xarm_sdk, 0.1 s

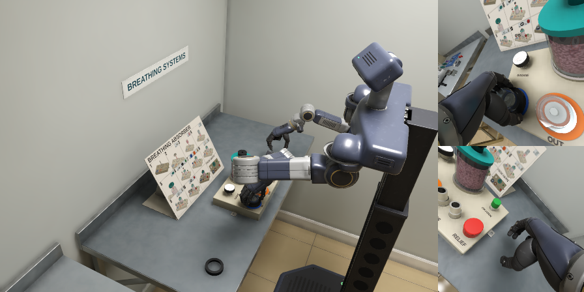R 413 -280 928, 0 1 -100, 97 25 0, 50, tips 15 14 124, 24 79 125, 7 80 125, -9 40 66, -21 39 59. L 398 88 886, 0 0 -100, -77 -64 0, 64, tips 15 -7 124, 21 -86 125, 4 -86 125, -13 -86 122, -27 -86 109. Base. Camera 51 1197 1928, 35 -75 -56, -90 -44 3
right.set_servo_cartesian([413.4, -280.2, 928.3, 179.9, -0.5, 104.5])
right.set_gripper_position(445)
right.move_thumb(15.5, 14.2, 124.4)
right.move_index(23.7, 79.3, 125.2)
right.move_middle(6.5, 79.6, 124.9)
right.move_ring(-9.5, 40.2, 65.9)
right.move_little(-21.4, 39.4, 59.1)
left.set_servo_cartesian([398.5, 88.1, 885.9, -179.8, 0.1, -50.3])
left.set_gripper_position(564)
left.move_thumb(14.8, -7.4, 124.4)
left.move_index(21.3, -85.7, 125.4)
left.move_middle(3.8, -86.4, 125.3)
left.move_ring(-12.6, -85.8, 121.6)
left.move_little(-27.4, -86.1, 109.3)
base.move(0.0, 0.0, 0.0)

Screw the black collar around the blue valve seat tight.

right.set_servo_cartesian([413.3, -280.0, 928.5, 179.9, -0.5, 104.5])
right.move_thumb(15.3, 14.3, 124.4)
right.move_index(24.1, 79.5, 125.2)
right.move_middle(6.5, 79.4, 124.8)
right.move_ring(-9.5, 40.5, 65.4)
right.move_little(-21.3, 39.3, 58.3)
left.set_servo_cartesian([398.9, 87.5, 885.6, -180.0, 0.0, -49.6])
left.set_gripper_position(533)
left.move_thumb(15.3, -11.8, 124.4)
left.move_index(21.3, -81.3, 125.5)
left.move_middle(4.3, -85.2, 125.3)
left.move_ring(-12.6, -81.9, 121.6)
left.move_little(-27.2, -82.3, 109.0)
base.move(-0.1, -0.1, 0.0)
